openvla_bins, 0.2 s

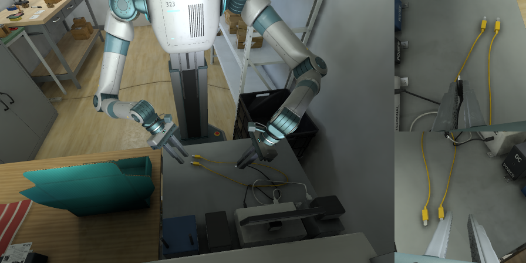R -61 112 828, 56 72 41, -44 68 -59, 28. L 182 134 790, -39 65 65, -12 -74 66, 11. Base. Camera 788, -5 -67 -74

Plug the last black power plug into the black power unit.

129 127 132 127 123 124 56 117 136 122 126 106 104 0 128 128 128
